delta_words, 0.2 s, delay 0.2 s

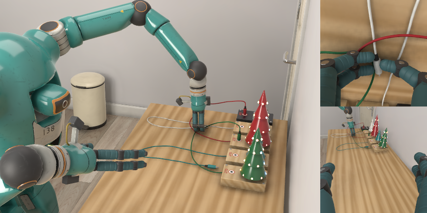R -95 523 814, 58 34 73, 81 -17 -57, 126, tips 0 -75 146, 12 74 147, -12 74 147. L 160 843 1485, 10 99 -3, 20 1 98, 7, tips 0 18 130, 12 -7 131, -12 -6 132. Base. Camera 846, 0 45 89, 100 -1 0

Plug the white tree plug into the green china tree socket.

R up 1 L down 2 away 2 tipaway 0 close 7t500475482i500517487m500519486 B500500500
